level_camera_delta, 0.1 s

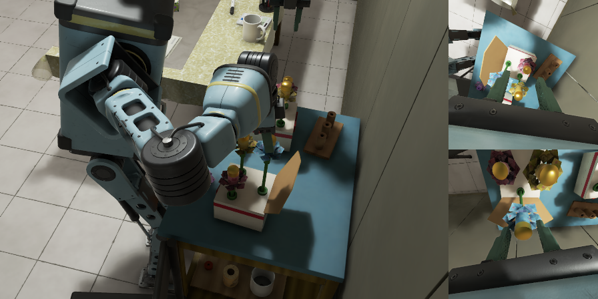R 117 758 717, 20 98 -2, 9 1 100, 47. L 186 695 1107, 0 100 0, 100 0 -8, 47. Base. Camera 1055, 1 74 67, 100 -1 0

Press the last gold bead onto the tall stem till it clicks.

R500499500 L500501500500500500500
